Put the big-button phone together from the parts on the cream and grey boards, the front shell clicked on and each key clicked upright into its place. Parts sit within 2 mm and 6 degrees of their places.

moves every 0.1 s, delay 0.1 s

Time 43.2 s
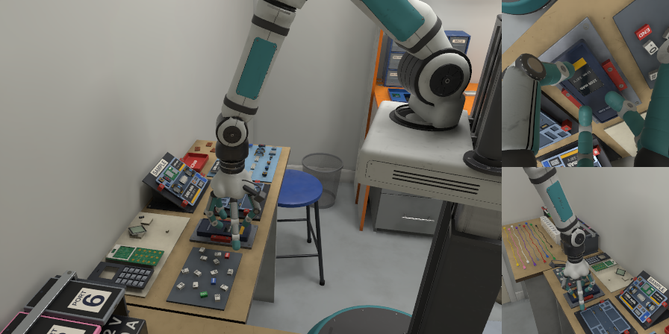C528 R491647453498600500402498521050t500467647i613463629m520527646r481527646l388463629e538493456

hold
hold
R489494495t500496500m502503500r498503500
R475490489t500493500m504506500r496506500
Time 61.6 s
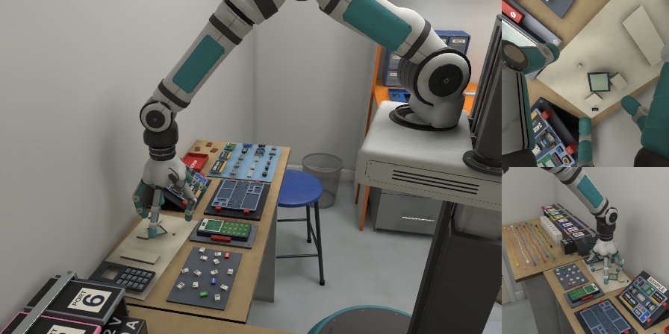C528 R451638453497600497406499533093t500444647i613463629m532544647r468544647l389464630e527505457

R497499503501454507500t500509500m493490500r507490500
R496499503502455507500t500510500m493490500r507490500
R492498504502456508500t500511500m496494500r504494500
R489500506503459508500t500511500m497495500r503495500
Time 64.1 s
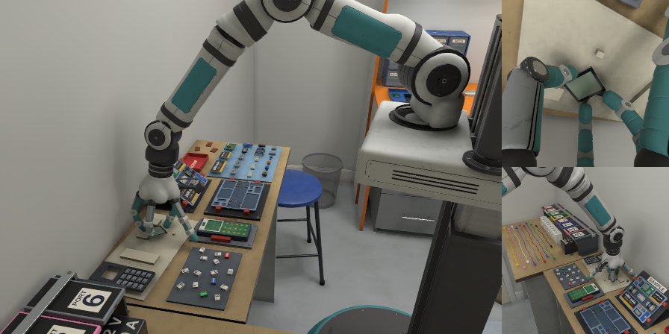C528 R442653455484598488429481432036t500475647i610464632m516522646r485521647l387464629e521516461

Rt500505500m500501500r503495500
Rt500502499m498498498r501498499l501500501
Rt500504498i499500501m497496497r502497498l505501504
Rt500503498i497501502m498496498l506502505
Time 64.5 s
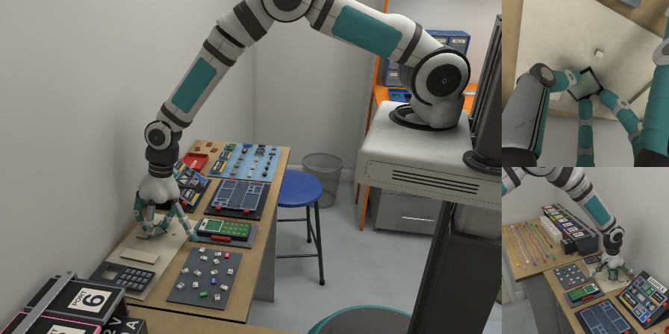C528 R442653455484598488429481432030t500478647i610464631m515521647r487518647l387464629e521516461

R501498501i497501503l506502505
R501497501l506502505
Ri496502503l506502505
R500496501i497501502
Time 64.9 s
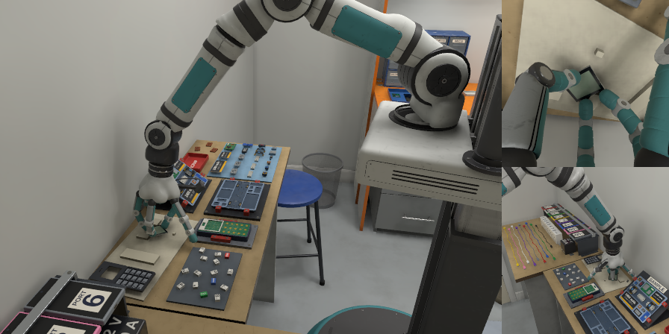C528 R442652455484598488429481432030t500478647i607465634m515520647r488518646l395466636e521515461

R501494500
R501492500i496501502r501498499
R502489500
R501488501
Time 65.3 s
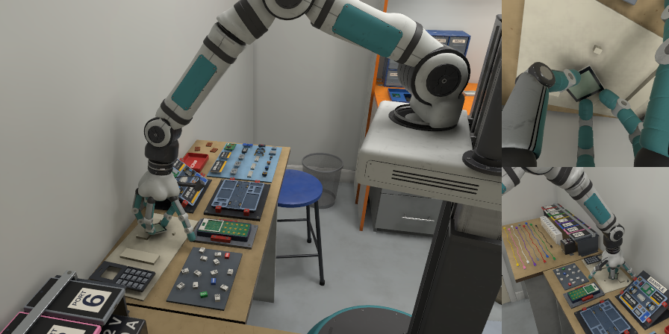C528 R442650455484598488429481432030t500478647i602467637m515520647r488518646l399467639e523514461

R501488501
R501491501
hold
R501498500
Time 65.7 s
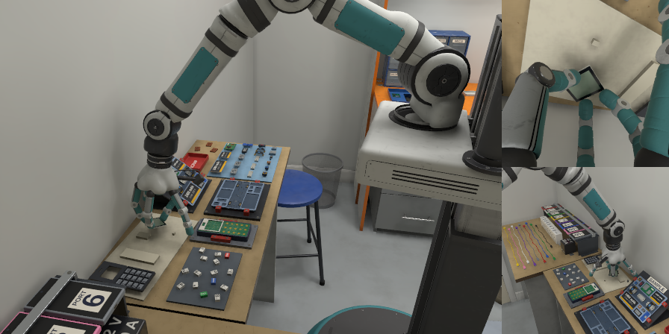C528 R442646456484598488429481432030t500478647i600467638m515520647r488518646l399467639e524512461

hold
hold
R507487501499504499500
R514477501500509498500
R528479501500519495500
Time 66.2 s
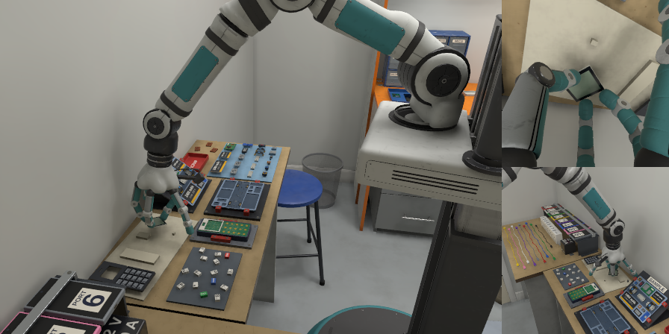C528 R444643456485598488426481435030t500478647i600467638m515520647r488518646l399467639e526507461

R541490500501528492500
R546496501501533492500
R547499501502534492500i499501501m497497498
R548502501503534492500i498501502
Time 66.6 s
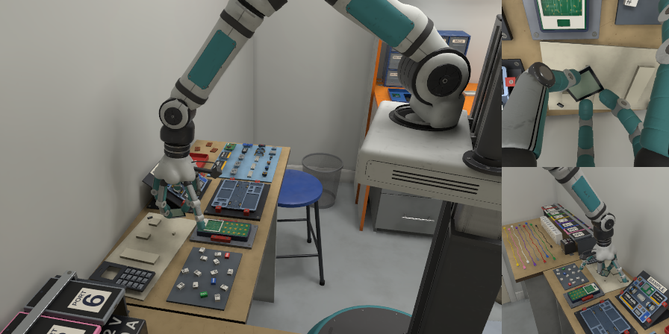C528 R461639456491599495405490471030t500478647i600467638m515520647r488518646l399467639e533498459

R544506501503532493500r501497499
R531515501502522496500m498497499
R517521501502512498500t500502499i499500501r501498499
R508516501501505499500t500498501i514495489m501502501r499501501l489496490
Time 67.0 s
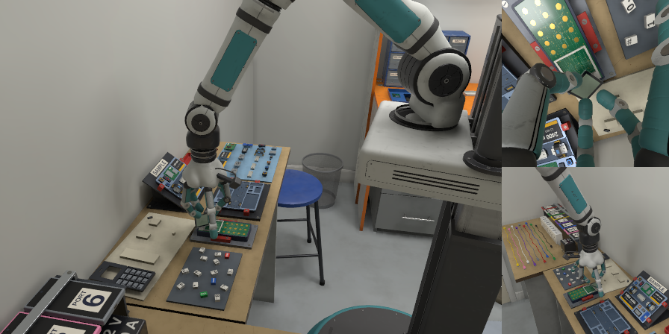C528 R477644456498600500400498509023t500481645i599468640m512517645r489515645l399467639e534497457

Rt500500501m500499501r500500501
Rm499498501
R501498500500500500500t500501501
Rt500501500i501500499m500500499r501499500l498500499
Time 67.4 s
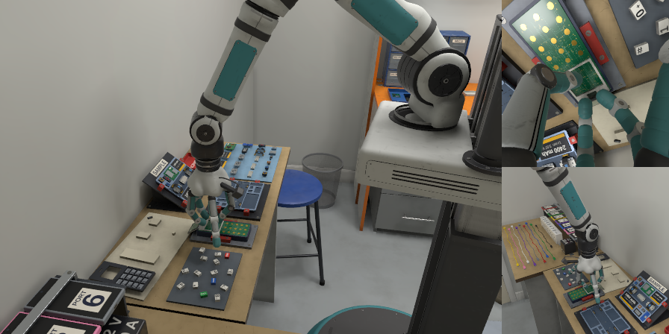C528 R478647456499600501401499512023t500481646i612464630m512517646r489515646l389463630e533498457

Rt500499500i501500499m500501500r500500501
Rt500499500r500501500
R493497502500502501500t500498500m501502501r499502500
R482495505500504501500t500493501m504505501r495506500
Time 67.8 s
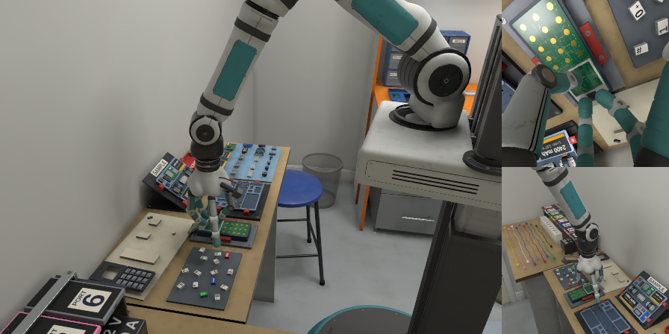C528 R477647456499600501401499512024t500480646i613463629m512517646r489516647l387463629e533498457

R474496506500505501500t500488500m507509500r492510500
R472498507499506502500t500489500r493509500
R480499505499505502500
R492499503500502501500r498503500
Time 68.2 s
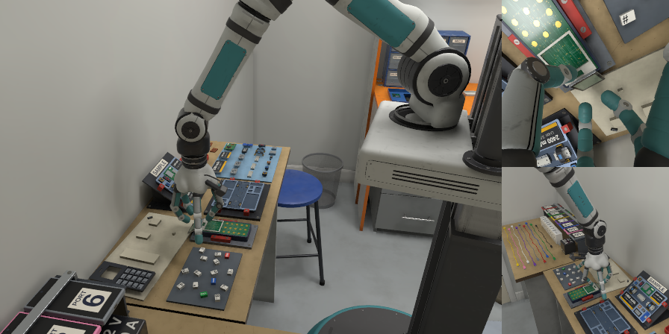C528 R467646458497600501402497519043t500470647i613463629m517524646r483523646l387464629e530501459

hold
hold
R501502500
R501506500
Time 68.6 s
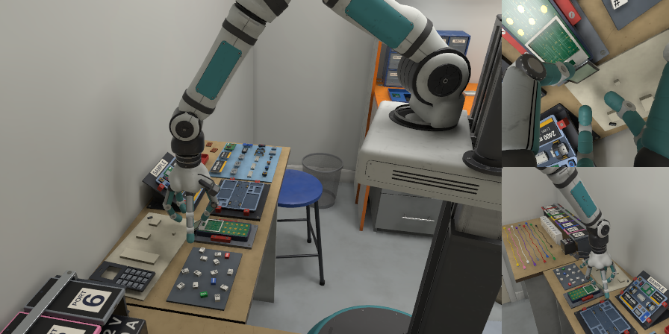C528 R465646459497600501402497520049t500467647i613463629m519526646r481526647l387464629e529502459

R501506500
R500504501
R498501501
R497500501
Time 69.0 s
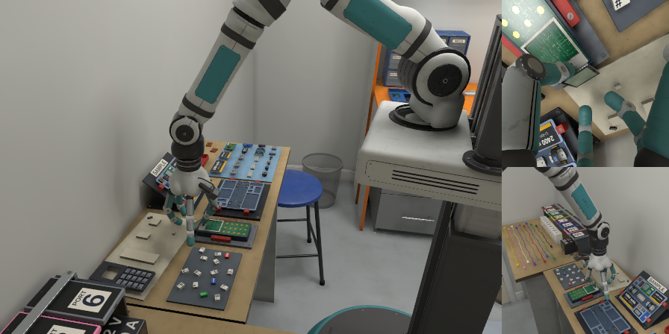C528 R465648459497600501402497520049t500467647i613463629m519526646r481526647l387464629e528504459

R496499502
R495499502
R493499502
R492499502
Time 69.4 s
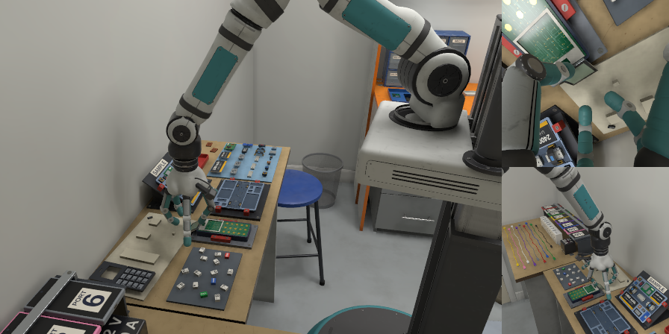C528 R462648459497600501402497520049t500467647i613463629m519526646r481526647l387464629e527506459

R492499502
R491499502
R491501503
R491503503
